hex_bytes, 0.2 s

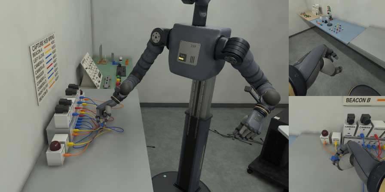R -193 626 1057, -2 81 -59, -99 6 10, 1, tips 16 34 124, 16 59 126, 6 40 64, -9 38 59, -20 38 54. L 423 535 852, -49 85 19, 36 0 93, 17, tips 15 -24 124, 15 -69 126, 6 -43 74, -9 -40 66, -21 -39 60. Base. Camera 776, 2 40 92, 100 -5 0

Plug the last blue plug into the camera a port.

7EF8A97C36A08229AEFFF800800800800800800800800800800800800800800800800800800800800800D29800800800800800800800800800800800800800800800800800800
